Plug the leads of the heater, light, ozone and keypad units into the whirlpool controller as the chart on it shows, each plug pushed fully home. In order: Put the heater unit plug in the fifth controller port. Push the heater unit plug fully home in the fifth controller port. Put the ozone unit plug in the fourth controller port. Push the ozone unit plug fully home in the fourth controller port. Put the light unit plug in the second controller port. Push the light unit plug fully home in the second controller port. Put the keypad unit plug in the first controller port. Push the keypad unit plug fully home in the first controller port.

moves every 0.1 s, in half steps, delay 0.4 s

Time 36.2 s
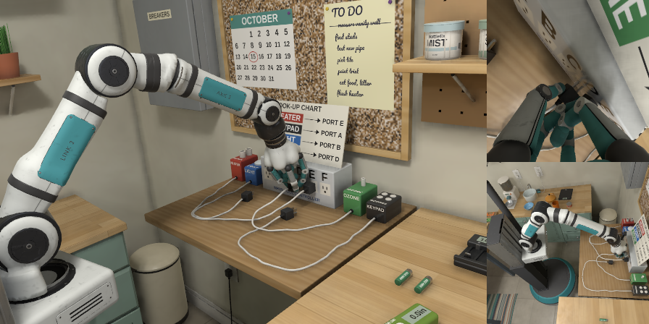C518 R526614533527593526568501426020t500479651i480507593m510514649r491514649l513504622e431517464

hold
R503498501
hold
hold
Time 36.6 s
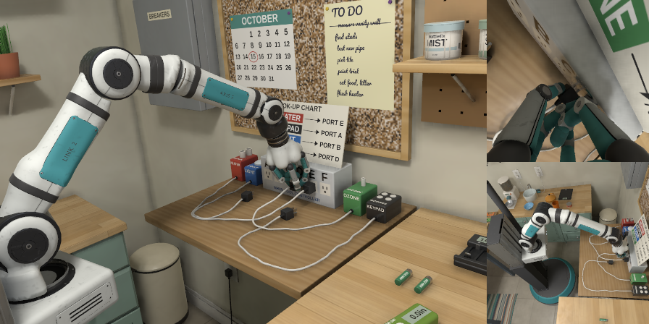C518 R527614534527593526568501426020t500479651i480507593m509514649r490513649l513504622e432519465

Rt500494500m502503500r501500500
Rr501500500
Rt500493500
Rt500493500m502502500r500499499
Rt500493500m501501501r500498499
Rt500495499m501500501r499497499
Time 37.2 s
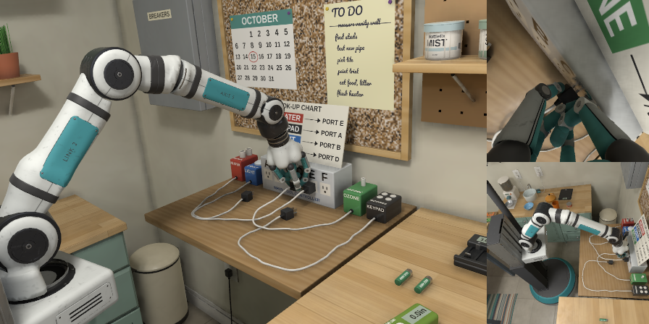C518 R528614534527593526568501426022t500476651i480507593m509515648r490514649l513504622e432519465

Rt500496498m500497500r499496499
Rt500497497m499496500r499495498
Rt500496498r499494498
Rt500493499m499498500
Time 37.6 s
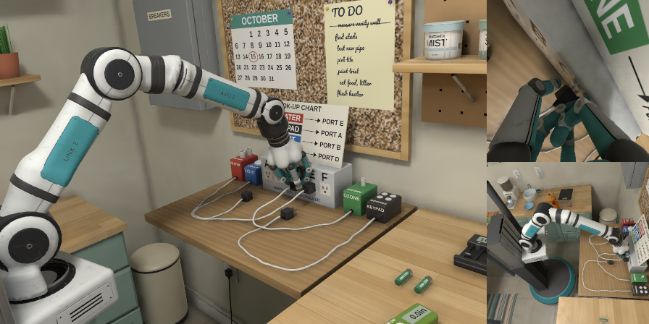C518 R528614534527593526568501426030t500468651i480507593m510516649r490514649l513504622e432519465

Rt500492500m499500499r500495499
Rm500502499r501496499
R495496498m501504500r502497500
R488492489496500495500m501503500r502498499
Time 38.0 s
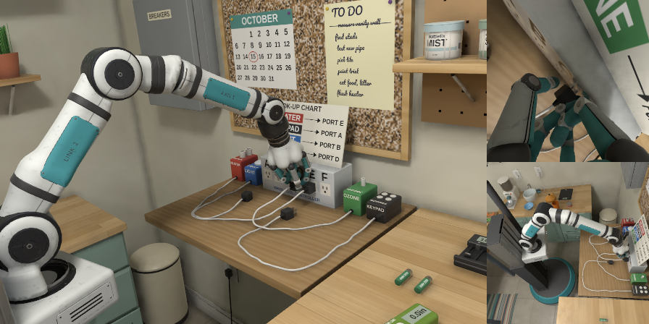C518 R528614534527593526567501426031t500463648i480507593m510514649r489513648l513504622e432519465

R483486481492500488500m500501500r502498499
R484482474488500483500m500499500r501499498
R491484469485500482500t500502500m500499500r500502499
R500488468488502483500t500507499m501500499r498503500
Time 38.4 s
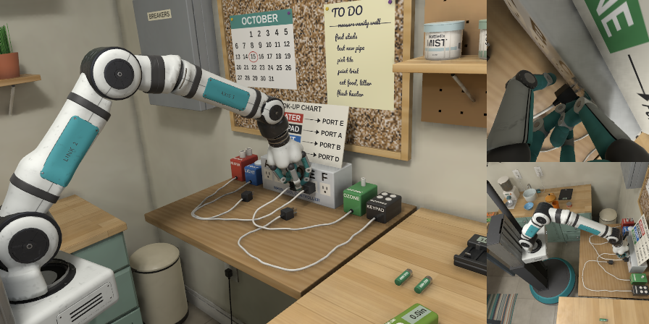C518 R527614533528592525568499426036t500456649i480507593m510516648r491512649l513504622e431518464

R505492473489502487500t500510499m502501499r498503500
R505494483493500492500t500509498r498503500
R502496493t500506499m501500499r498503500
Rt500504499r498503500
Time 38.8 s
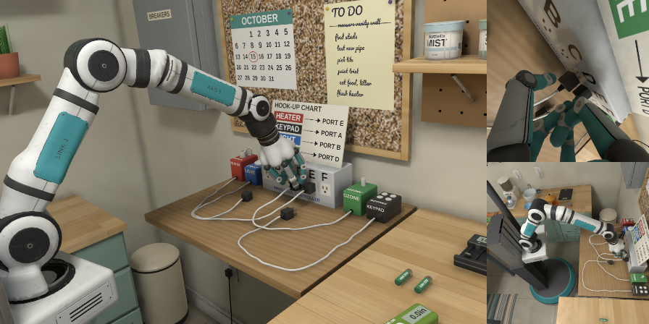C518 R526611527540590517566484427034t500459648i480507593m510516648r491512647l513504622e425513462

hold
Rr499501499
hold
R503500501
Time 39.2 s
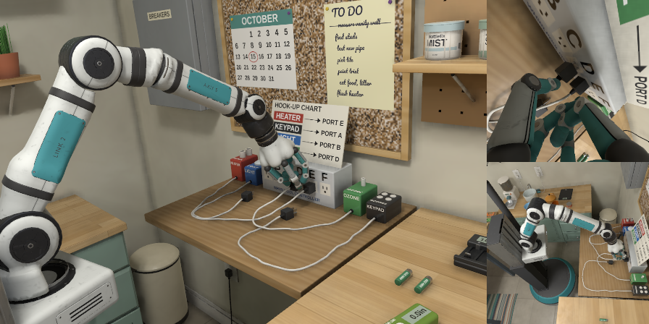C518 R527610525543589514566479428031t500467647i480507593m512516647r489515647l513504622e424513462

R506504504
R509506507
R507504508
R505502507t500501500
R509502507
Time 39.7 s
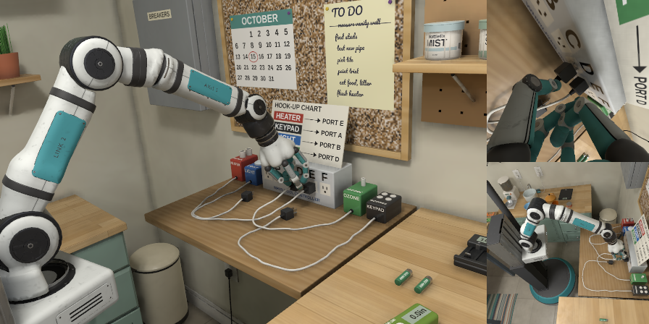C518 R527611526543589514566479428031t500469647i480507593m511516647r488516646l513504622e424513462

R512502511
R513500512t500498501
R515500514
R518500515
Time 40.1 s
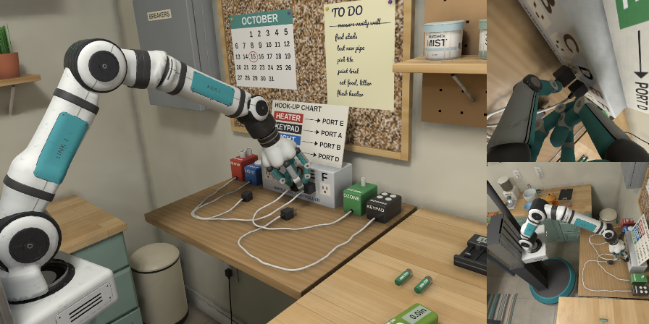C518 R528612527543589514566479428029t500472645i480507593m511516647r488517646l513504622e426514463

R515500512
R514500510t500497502
hold
hold
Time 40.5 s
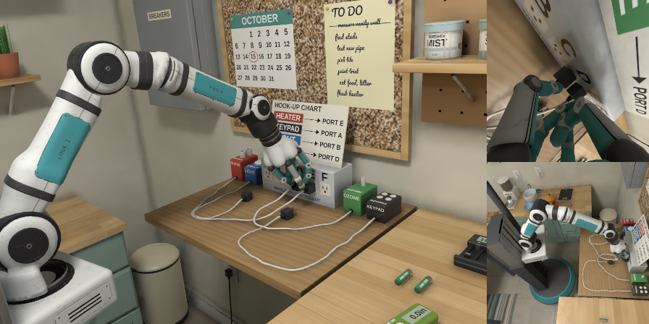C518 R529612528542590514567480428028t500473644i480507593m511516647r488517646l513504622e427516464

Rt500498501
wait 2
R503496497
R488488483
R466476474
R445464470503500501500
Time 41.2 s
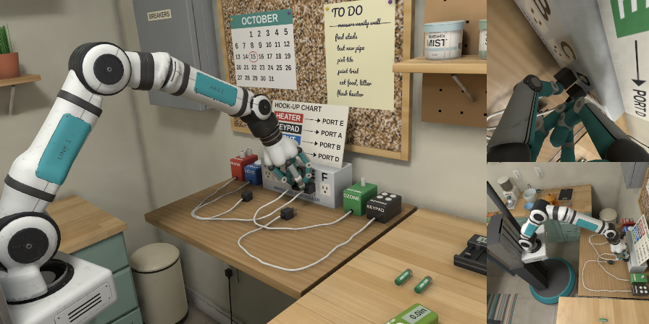C518 R529612529542590513567480429028t500474643i480507593m511516647r488517646l513504622e428516465

R425476492505494507500
R411500518508488510500
R407514532508484512500
R408514534507484514500
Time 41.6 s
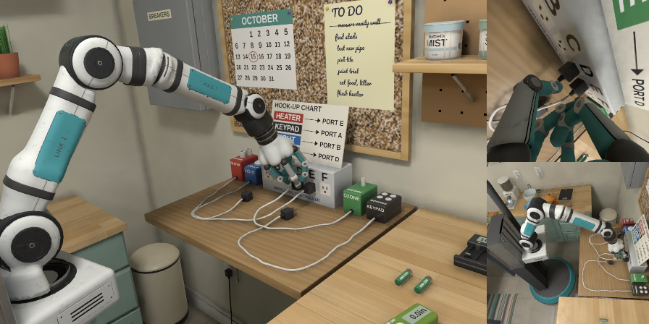C518 R525609525543589514566480428029t500472645i480507593m511516647r488517646l513504622e424513462

R408514534507484514500
R411514531509486514500
R426512526508488512500
R447508518505490509500
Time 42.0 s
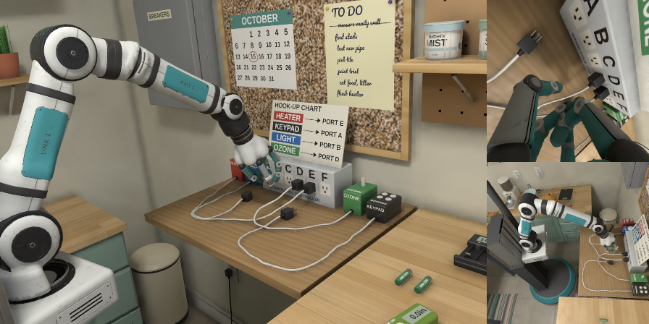C518 R505609530535591523574488433029t500472645i480507593m511516647r488517646l513504622e414507457

R472504510
hold
hold
hold
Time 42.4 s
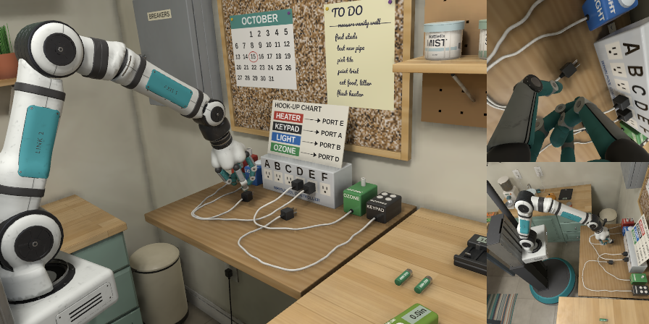C518 R488612537524592530580498441029t500472645i480507593m511516647r488517646l513504622e409505456

hold
hold
hold
hold
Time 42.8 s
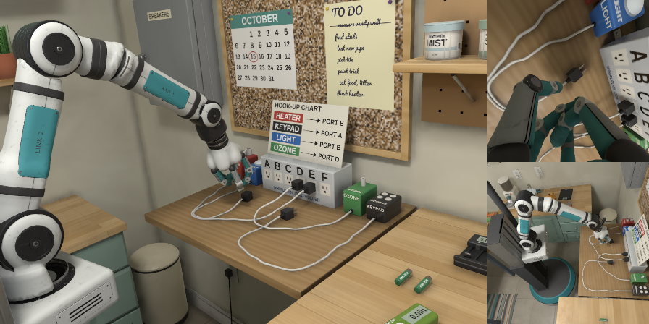C518 R485612538523592531581500442029t500472645i480507593m511516647r488517646l513504622e408504456

R501498497
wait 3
R510508509
R519520523
R524530532
R524534534
R519534523
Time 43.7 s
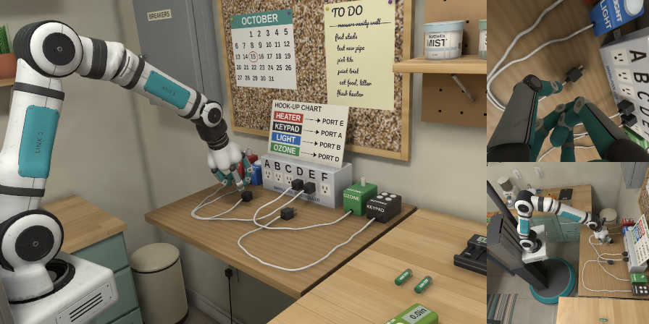C518 R486612538523592531581500442029t500472645i480507593m511516647r488517646l513504622e408504456

R510530511
R506524504502498499500
R503520503
hold
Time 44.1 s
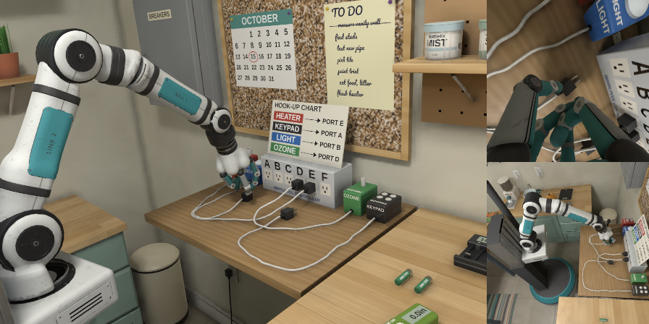C518 R491620545522593531581500442029t500472645i480507593m511516647r488517646l513504622e414509463

hold
R499498498
hold
hold
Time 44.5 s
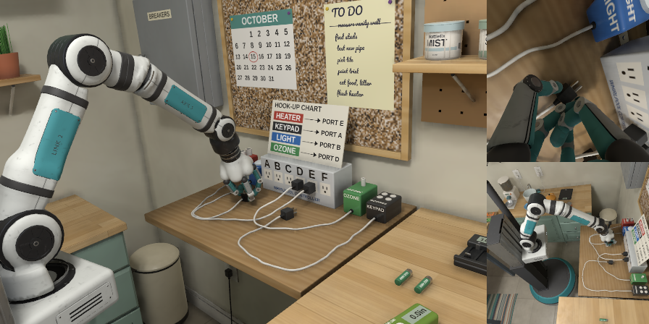C518 R492625547522592531582500442029t500472645i480507593m511516647r488517646l513504622e418511466

hold
Rt500504502m498497500r502497500
hold
Rt500504502m498497500r502497500
Rt500504501m498497500r502497500
Rt500504502m498497500r502497500
Rm498497500r502497500
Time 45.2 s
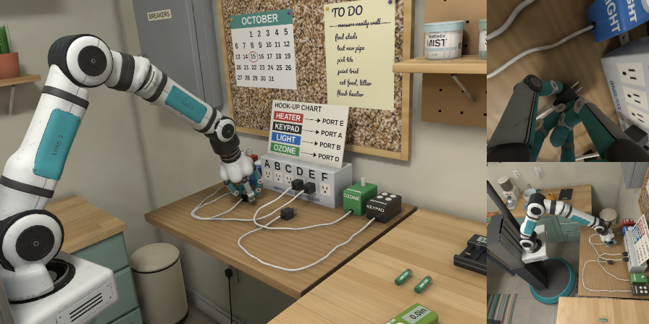C518 R492625547522592531582500442028t500473646i480507593m511515647r488516647l513504622e418512466

Rt500504501r502497500
Rt500505500m498496499
Rt500507499m498495499r502497500
Rt500512496m497494498r503496499
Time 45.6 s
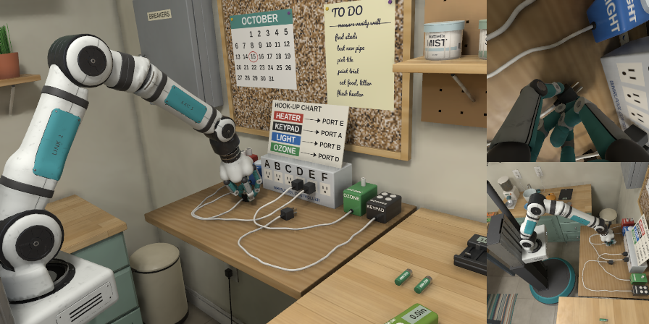C518 R492625547522592532582500442022t500476649i480507593m510513648r490514647l513504622e418512466

hold
hold
Rt500513494m498496497r501495497
R501496497t500514494m498495497r500493497
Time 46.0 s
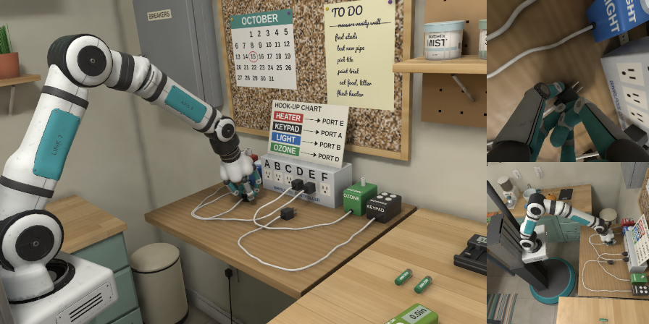C518 R492625547522592532582500442021t500477651i480507593m509513649r491513648l513504622e418512466

R501474497m497493496r500491496
R505450496500504500500m498491496r500489496
R532446493500514500500t500514494m499490496
R559456492500522500500t500514494m500489496
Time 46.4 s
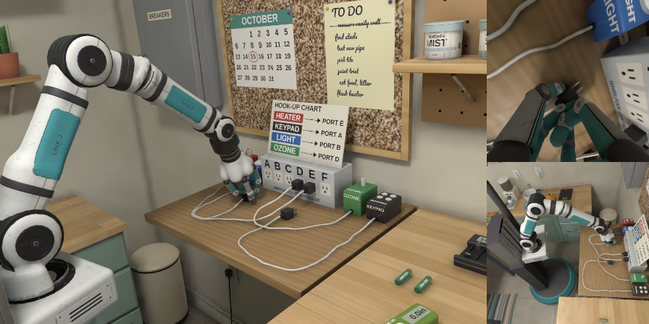C518 R492625547522592531582500442020t500479651i480507593m509514649r491514649l513504622e418512466

R568478493500526500500
R557494493500522500500
R532498493500514500500
R509498497
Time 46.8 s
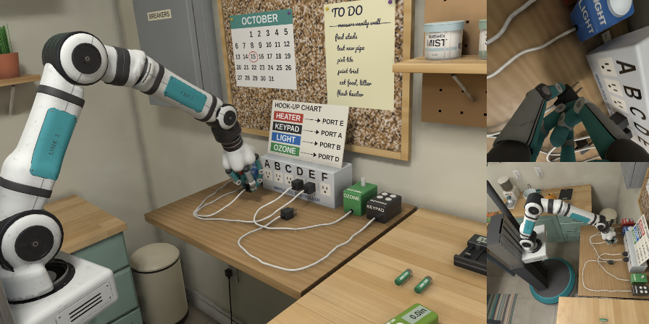C518 R497616546525592530577500437020t500479651i480507593m508514648r490513649l513504622e417510464

hold
R499498498
hold
hold
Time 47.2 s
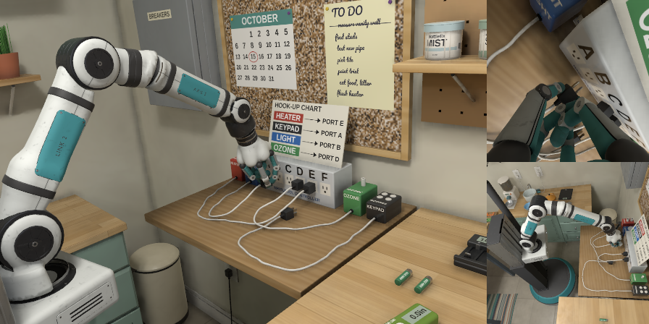C518 R507614545528592526568500427020t500478652i480507593m509513648r491513649l513504622e421513466

hold
R508498506503498501500
R517498511504496505500
R517498511
R511498509
R508498506
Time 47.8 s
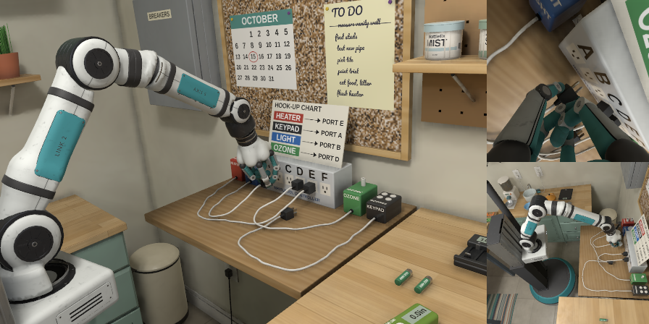C518 R507614545528592526568500427019t500478652i480507593m509513648r491512649l513504622e421513466

R508498506
R509498507
R509498507
R511498507
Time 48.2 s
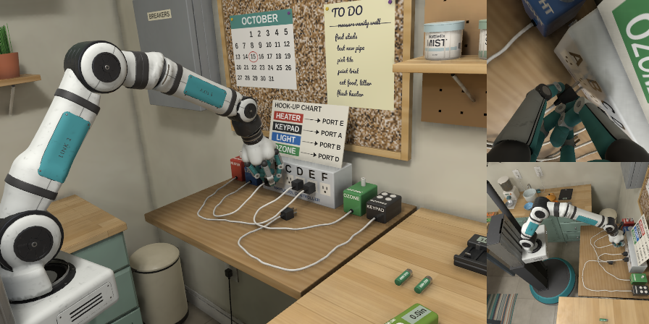C518 R510614548525593528569503428019t500478652i480507593m509513648r491512649l513504622e424515468

R511498507
hold
hold
hold
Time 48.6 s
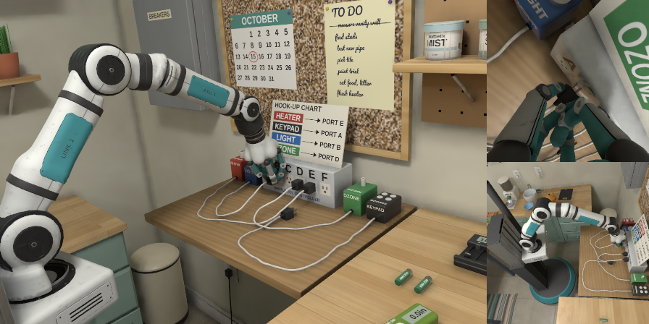C518 R512614549525593528570503428019t500478652i480507593m509513648r490512649l513504622e426517469

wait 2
Rt500494499m502503500r498503500
Rt500494500
Rt500493500r498503500
Rt500493500m503503500
Rt500493500m504502502r500500501
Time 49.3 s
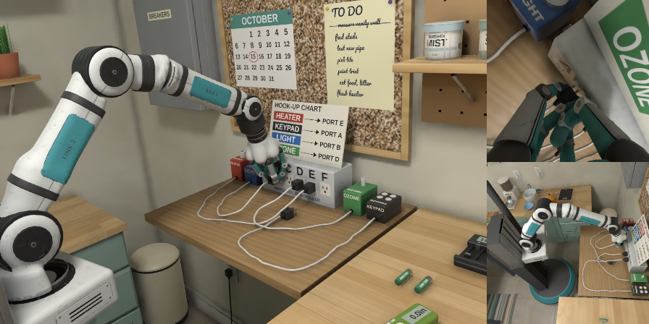C518 R513615550525593528570503428019t500478652i480507593m508513648r490512649l513504622e427518470

Rt500494499m504501502r501499500
Rt500496498m502498501
Rt500496497m502497500
Rt500493499m502496500
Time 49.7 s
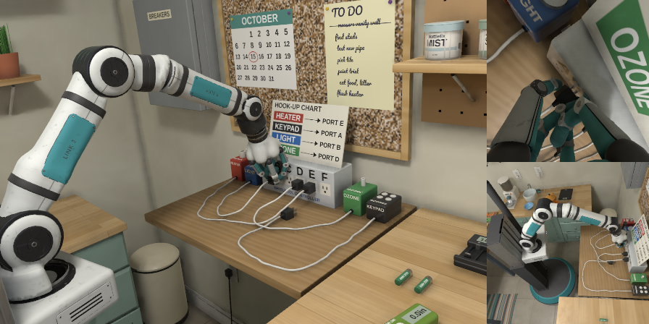C518 R514614551525593528569503428028t500470651i480507593m509514647r488515648l513504622e427518470

Rt500491500m502496500
Rm501497500
Rt500495500m501499500
R497498499m501500500
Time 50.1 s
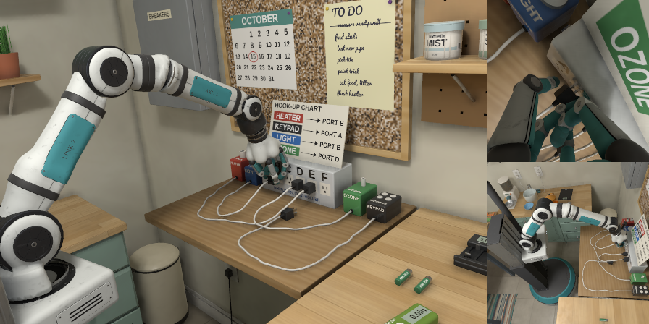C518 R514614550526593528569503428032t500464649i480507593m510514648r489514649l513504622e427518470

R490492489495500493500m501502499
R482486479489502487500m501504500
R484484472486502484500t500502500m500503500
R491486469485502482500t500509499m501502499r500501499
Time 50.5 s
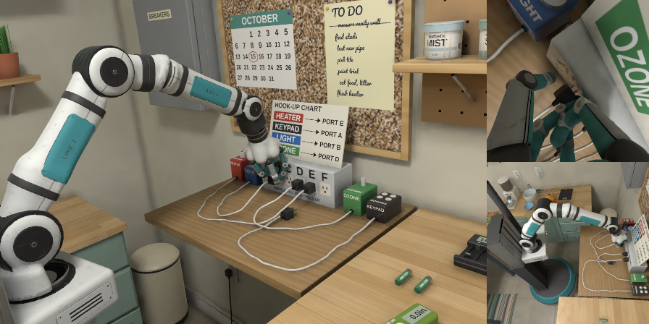C518 R514614550526593528569503428037t500454649i480507593m510513649r489514649l513504622e427518470

R500488468488502483500t500512498m501501499r499503500
R505490473488502485500t500511498
R505494483492502490500t500507498r499502499
Rt500504499
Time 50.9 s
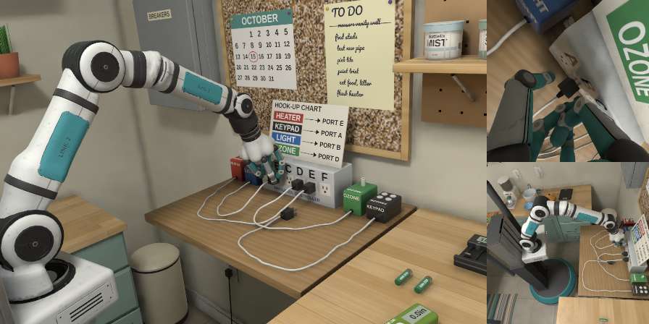C518 R511612547533592522569492428039t500454649i480507593m510516648r489514649l513504622e422515468

Rt500503500m501500499
hold
Rt500501500
R505502502
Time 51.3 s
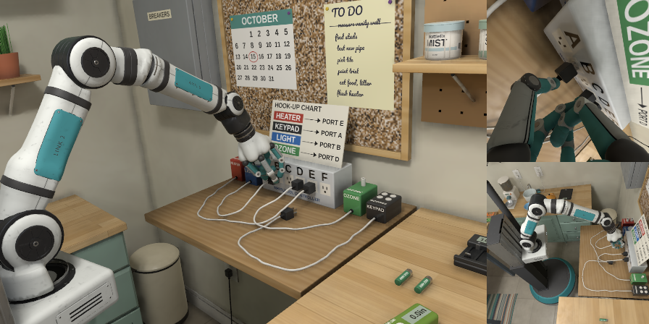C518 R512610541543589514566479428033t500467647i480507593m511516647r488516648l513504622e419512467

R511506507
R511506509
R507504508
R510502511t500499500
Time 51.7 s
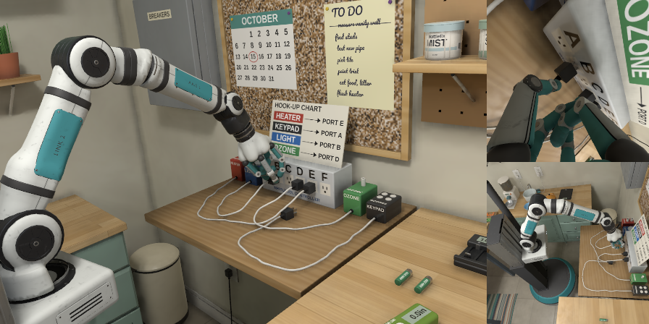C518 R512611541543589514566479428031t500469647i480507593m512516646r488516647l513504622e419512467

R513500512
R515500514t500497501
R518500515
hold
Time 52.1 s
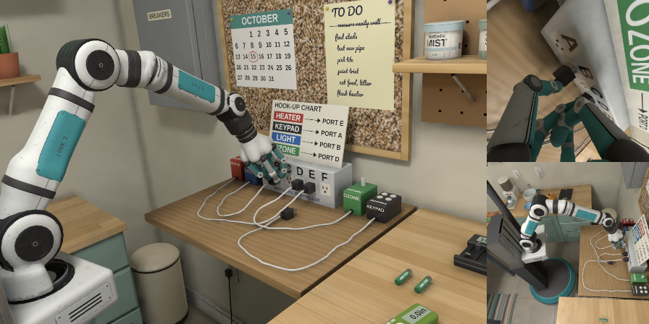C518 R514612543543589513566479428030t500472645i480507593m512516646r488517647l513504622e421514469

hold
Rt500496502
hold
hold
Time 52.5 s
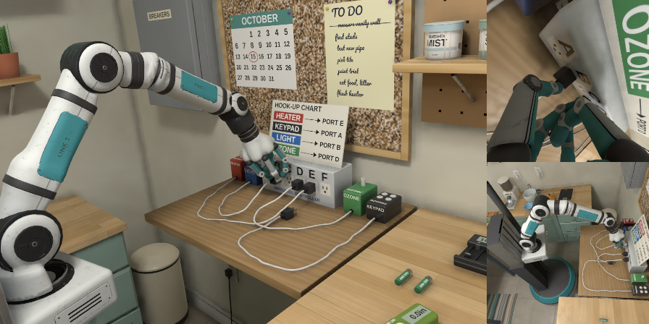C518 R515612545542590513567479429029t500474644i480507593m512516646r488517647l513504622e422516470

R501496497
R490490484t500498501
R474478469
R467466452503504501500
R474474431506506504500
R489496413508506510500
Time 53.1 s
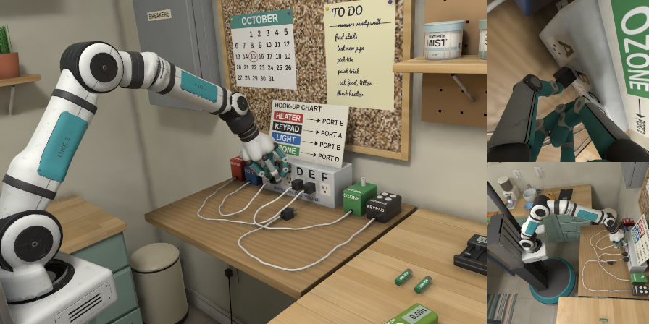C518 R515612544542589514567479429029t500473644i480507593m512516646r488517647l513504622e422515470

R499510405510508511500
R503514406511510513500
R503516406509510514500
R503516410508508512500
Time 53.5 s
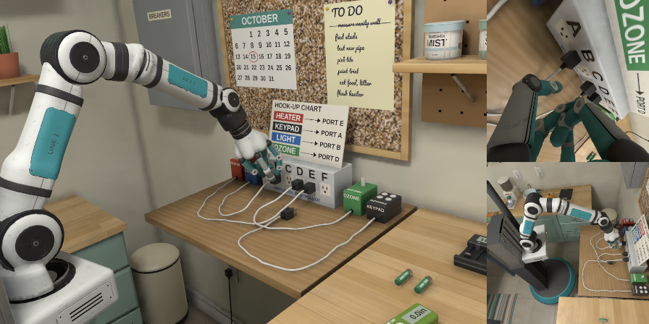C518 R509607535542589515565481426030t500472645i480507593m512516646r488517647l513504622e415509462

R502510427507506508500
R501508447506504506500
R500504470
R500500489501502502500
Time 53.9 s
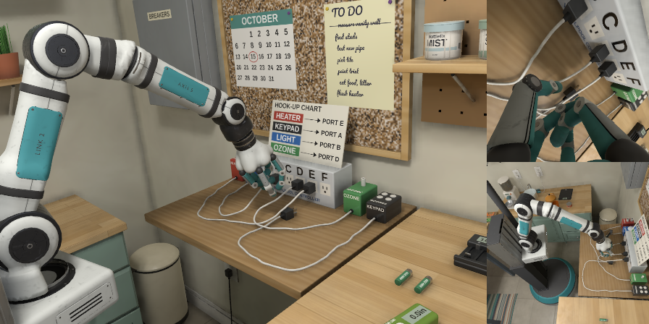C518 R509610514535592519561493421030t500472645i480507593m512516646r488517647l513504622e413505452

hold
hold
hold
R523502500494500496500
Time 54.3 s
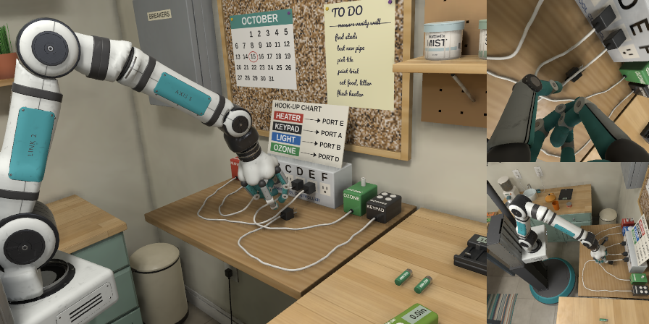C518 R509612503531592523559500419030t500472645i480507593m512516646r488517647l513504622e412504447

R549506502489502493500
R568512506486502490500
R572518507485502488500
R550526510488502489500
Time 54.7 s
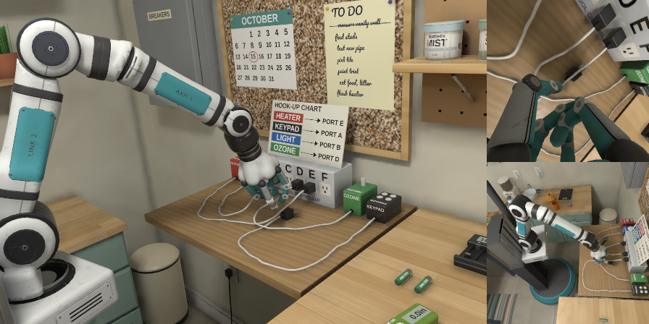C518 R509612503531592523558500419030t500472645i480507593m512516646r488517647l513504622e412504447

R521528512491502493500
R497518516499502498500
R482508521505500502500
R474502524506500504500
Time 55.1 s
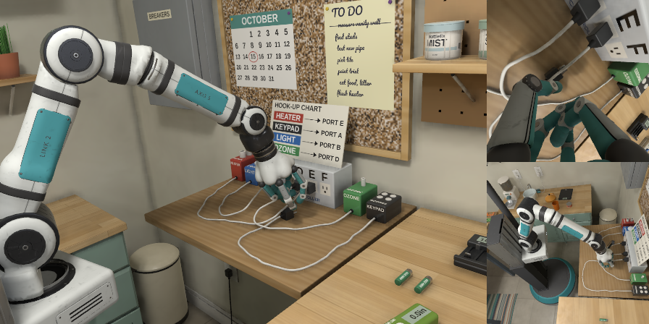C518 R523615504537592513557489419030t500472645i480507593m512516646r488517647l513504622e421509453

R474502522508500504500
R479508514510500505500
R482516504511500507500
R487520492511500509500
